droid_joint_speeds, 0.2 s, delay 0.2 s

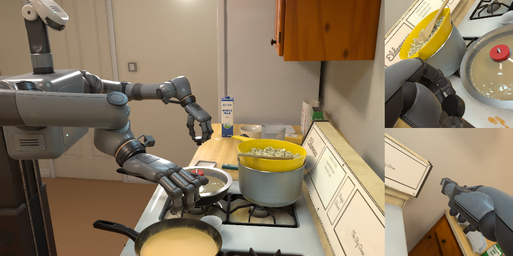R joints 110 121 -115 127 -143 62 -96, 504 -468 1164, 31 -26 -91, 71 -58 41, 0, tips 66 95 79, 27 81 104, 6 85 110, -16 79 105. L joints 24 73 -25 128 68 -62 17, 530 206 1100, 1 0 -100, -81 59 0, 32, tips 17 -23 123, 26 -72 124, 6 -71 124, -14 -43 56. Torso joints 770. Base. Camera 568 -1065 1507, -5 96 -28, 100 4 -3

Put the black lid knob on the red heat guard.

[0.00, 0.01, 0.00, 0.01, 0.00, 0.00, 0.00, 1.00, 0.000, 0.000, 0.000, 0.000, 0.000, 0.000, 0.000, 0.000, 0.000, 0.000, 0.000, 0.000, 0.48, -0.74, -0.72, 0.03, -1.10, -0.88, 1.42, 0.82, 0.000, 0.000, 0.000, 0.000, 0.000, 0.000, 0.000, 0.000, 0.000, 0.000, 0.000, 0.000, 0.000, 0.000, 0.000, 0.00]
